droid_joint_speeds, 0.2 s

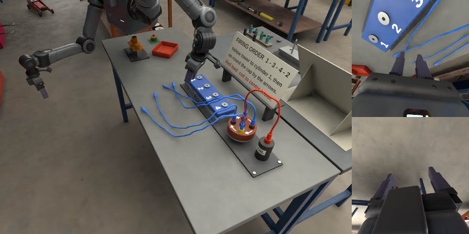R joints 26 -3 -6 73 2 -100 5, 577 -188 673, 0 0 -100, 0 -100 0, 94. L joints 154 29 87 118 44 46 37, 89 593 942, 6 -29 -96, 96 26 -2, 31. Torso joints 299. Base. Camera 745 1220 1553, -49 -54 -69, -74 67 0

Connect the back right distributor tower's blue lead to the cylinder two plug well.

[0.01, 0.00, 0.00, -0.01, 0.00, 0.01, 0.00, 0.00, -0.18, 0.47, -0.17, 0.06, 0.46, 0.10, -0.23, 0.66, 0.001, 0.000, 0.000, 0.00]
